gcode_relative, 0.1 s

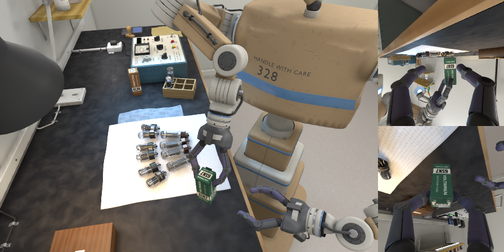R 473 -73 929, 49 8 -87, -2 100 9, 36, tips 0 -26 146, 0 27 147. L 444 46 870, 0 -94 -34, 100 0 0, 64, tips 0 41 146, 0 -40 147. Camera 812 104 1468, -61 -41 -68, -54 84 -2

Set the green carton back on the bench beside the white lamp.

T1 G91 G1 X11.0 Y-23.5 Z5.3 A1.8 B-0.5 C0.5 S21.8
T2 G91 G1 X-0.6 Y-0.1 Z0.2
